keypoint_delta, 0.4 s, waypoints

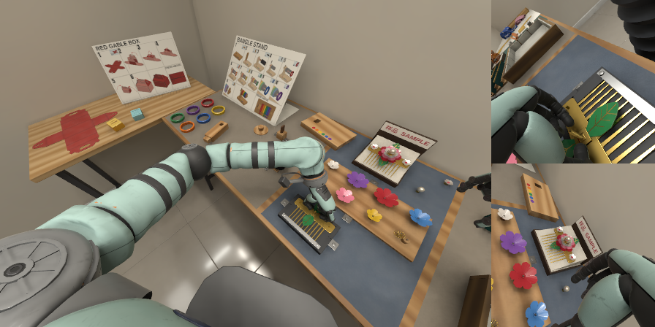R 420 323 133, 0 100 0, 31 0 95, 41, tips 13 3 105, 13 77 106, 5 37 63. L 179 491 185, -7 100 -6, -68 -1 73, 15, tips 14 -20 90, 14 -58 92, 5 -37 62. Base. Camera 1315, -5 79 62, 100 6 0

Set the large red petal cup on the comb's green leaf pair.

R497555558513500493488499508t500500500i500500500m500500499 L487438506496500501505501497t500500500i500500500m500500500 B500500500
